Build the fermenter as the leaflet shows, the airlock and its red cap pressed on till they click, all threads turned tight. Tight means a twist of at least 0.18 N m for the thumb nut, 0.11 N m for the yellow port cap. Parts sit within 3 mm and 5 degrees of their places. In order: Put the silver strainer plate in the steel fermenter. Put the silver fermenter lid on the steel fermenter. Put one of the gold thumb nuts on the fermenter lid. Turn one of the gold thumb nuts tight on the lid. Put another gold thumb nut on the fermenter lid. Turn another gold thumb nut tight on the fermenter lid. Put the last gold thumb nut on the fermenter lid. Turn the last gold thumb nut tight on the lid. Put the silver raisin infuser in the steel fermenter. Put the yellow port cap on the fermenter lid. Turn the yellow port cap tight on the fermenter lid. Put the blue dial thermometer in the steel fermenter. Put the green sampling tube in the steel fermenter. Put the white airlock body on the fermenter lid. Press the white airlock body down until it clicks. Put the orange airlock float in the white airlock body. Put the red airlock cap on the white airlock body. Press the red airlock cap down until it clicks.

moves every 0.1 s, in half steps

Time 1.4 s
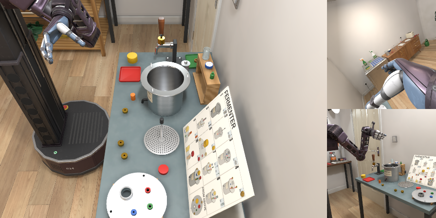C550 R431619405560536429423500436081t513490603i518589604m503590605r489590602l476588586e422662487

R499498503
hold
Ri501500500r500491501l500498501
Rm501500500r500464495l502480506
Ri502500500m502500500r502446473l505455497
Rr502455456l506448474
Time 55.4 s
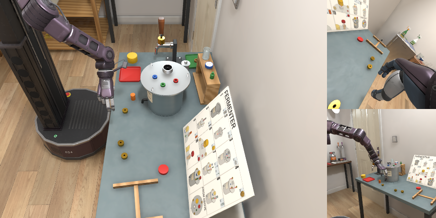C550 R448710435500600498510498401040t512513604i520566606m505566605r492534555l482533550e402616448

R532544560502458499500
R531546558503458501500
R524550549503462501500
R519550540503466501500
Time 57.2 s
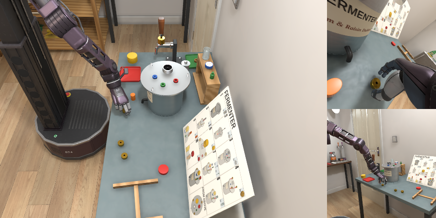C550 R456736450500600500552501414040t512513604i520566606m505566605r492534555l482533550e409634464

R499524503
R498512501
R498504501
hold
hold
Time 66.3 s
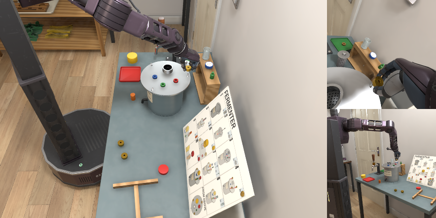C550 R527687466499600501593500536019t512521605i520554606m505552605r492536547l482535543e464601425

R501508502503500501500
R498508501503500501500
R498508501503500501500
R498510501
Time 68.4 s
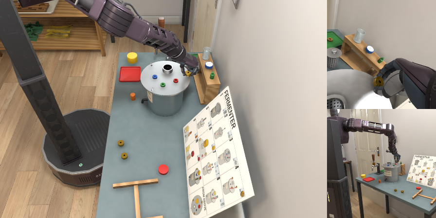C550 R527694466499600500599501514018t511522605i520554605m505552605r492536547l482535543e465607428

R496500502499612498500t505517495m500492497e522524540
R497500504499616498500i498489496
R499500503499616498500
R497500504500614500500e536520578
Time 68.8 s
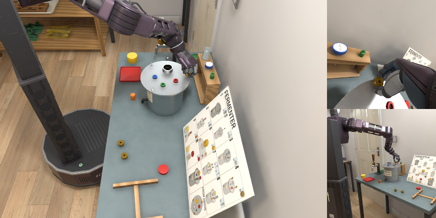C550 R527694466500600500581500441018t511522605i520553605m505552605r492536547l482535543e469612437

R497502504498614501500e541504593
R497500504498616501500e543494606
R499500503498616501500e535496614
R499500503498610501500t505518495e523504616
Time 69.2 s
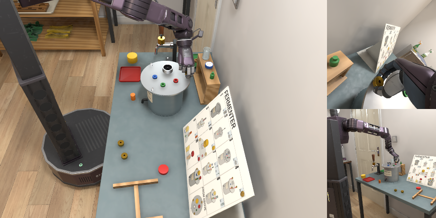C550 R526694466499600500517501401018t512522605i520553605m505551605r492536547l482535543e477612456

R500498504499574498500
R502498504
hold
hold
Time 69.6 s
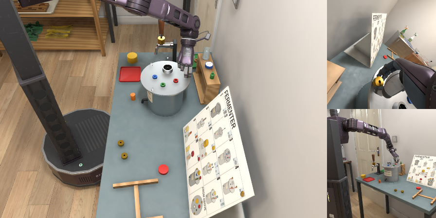C550 R526694466500600500485500401018t511522605i520553605m505552605r492536547l482535543e478613466

R501496502500496500500t505514497i499492498m500495498e504490503
R501494502500490500500t502505499i499497499m500498499e503480496
R501494502500466500500t500499500i500501500m500501500
R501496502500444500500t500497500i500503500m500503500
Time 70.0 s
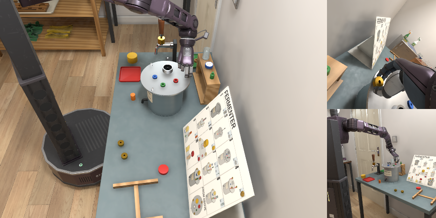C550 R526694466499600500499500400021t512520605i520555605m505553605r492536547l482535543e479610464

R501496502502428499500t500495500i500505500m500505500
R499496503502430499500t500493500i500508500m500511500r500498502l500500502
R497498504500454500500t501496500m500511499r500499502l500499503
Rt501499500i500504500m500506500r500498506l500498505
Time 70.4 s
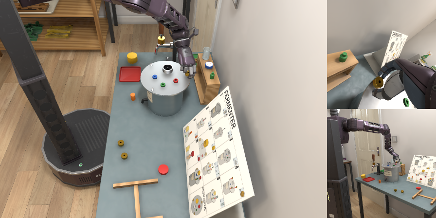C550 R527694466499600500537500407036t512515605i520562605m505564605r492535549l482534545e479605456

Rm500501500l500499503
Rm500498500r500499503l500500503
Rr500500502l501500501
R497498499502498499500r500500502l501500501
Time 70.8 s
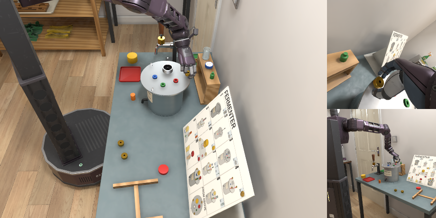C550 R527694466499600500537500407035t512516605i520563605m505563605r492534554l482533548e479605456

R497498499501494497500l500500501
R497498499500472500500l500500501e495500476
R498498501500440500500r500500501l500500501e481500443
R498498501500414500500e473508422
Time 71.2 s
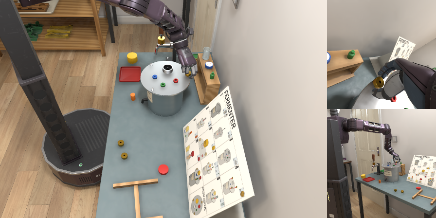C550 R527694466499600500561501420034t512516605i520563605m505563605r492534555l482533549e477605451

R497498499501402497500
R497498499502400499500
R496498502500400500500l500500501e464494431
R497498504500400500500
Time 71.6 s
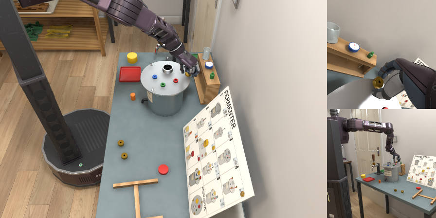C550 R527694466499600500597501476034t512516605i520563605m505563605r492534555l482533550e471604436

R497498504500400500500e466502448
R498498501502410499500
R497498499502426499500e485500478
R498500501502440499500
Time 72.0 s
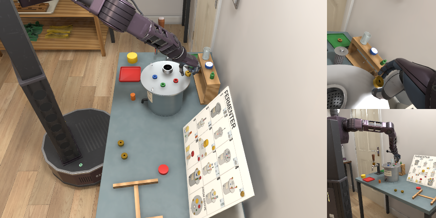C550 R527694466499600500596501528034t512516605i520563605m505563605r492534556l482533550e466604429

R497500504500446500500
R501496502500464500500
R503494501499484498500
hold
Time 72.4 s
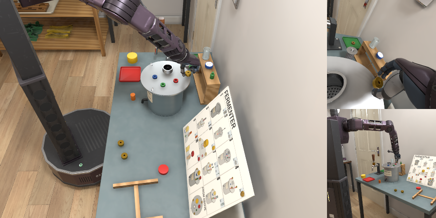C550 R527693466500600500586500552034t512516605i520563605m505563605r492534556l482533550e469600432

R496500500500500500500
hold
hold
hold
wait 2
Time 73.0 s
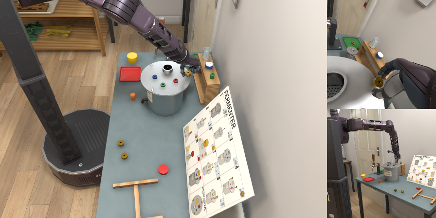C550 R527694466500600500586500552034t512516605i520563605m505563605r492534556l482533550e469600432

R497500504
hold
hold
R496500502
hold
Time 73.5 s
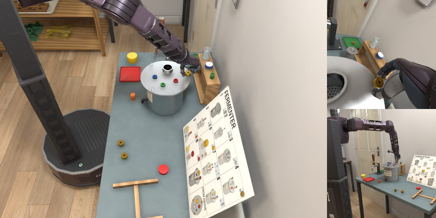C550 R527694466500600500586500552034t512516605i520563605m505563605r492534556l482533550e469600432

hold
Rt500506500i500495500m500495500
R498498501500502500500
Rt500506500
R496498502500504500500t500501500i500495500m500495500
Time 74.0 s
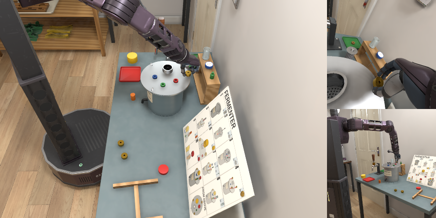C550 R527694466500600500586500551026t513520605i520558605m505558605r492534556l482533550e469600432

Ri500496500
R496500502500506500500i500495500m500495500e489514487
R499500503500506500500i500495500m501500500
R496500502500510500500i500495500m500501500
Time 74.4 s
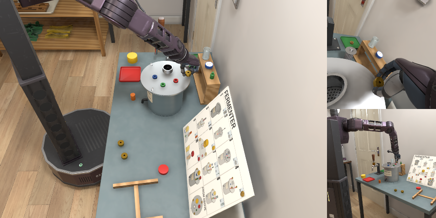C550 R527694466499600500588500548022t512519605i520554605m505555605r492534556l482533550e467602430

R496500500500518500500t501506498i499499499m500498499
R496500500500530500500t501513497i499497498m500494498r500500498l501500498
R497500499500556500500t501516496i498494498m500492498
R499498498499582498500t501512497r500500497
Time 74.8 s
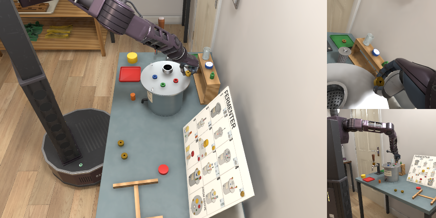C550 R527694466499600500596501528019t512523604i520554605m506555605r492534554l482533549e465606428

R499498498499598498500t501512497i499493498m499492497l501500498
R500498500499604498500t501513496i499492497m499491496r500500498
R499498498500604500500t501516495i499492497m499491496r500500498l500500498e529520550
R497498499498604501500t501514496i499493498m500492497r500500498l500500498
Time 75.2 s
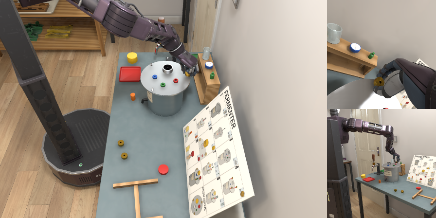C550 R527694466500600501592501462018t513522604i520553605m505554605r492534552l483533547e467611433

R497498499498604501500t501512497i499495499m500494498r500500498l500500498
R495498498498604501500r500500498l500500498e531516572
R493498499498602501500r500500498e536500583
R495498498497602499500r500501498l500501498e536492592
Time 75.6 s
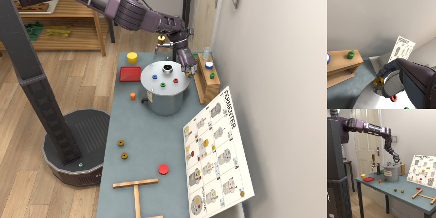C550 R527694466500600501546501411019t513522604i520553605m505555605r492533549l482533545e474613447

R495498498498602501500t500513496i498493497m500493497e531492601
R493498499498596501500t500515496m499492497e524496604
R496496500500564500500t499514496i499494498m499493497r500501499l500501499
R496496502499526498500t499515496i499493498m499492497
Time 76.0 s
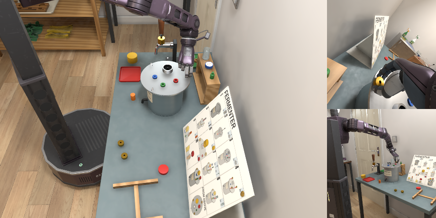C550 R527694466500600500486500401019t513523604i520553605m505554605r492534548l482534543e479612465

Rt500517495i499492498
Rm500491496r499501499
hold
R496498502500500500500
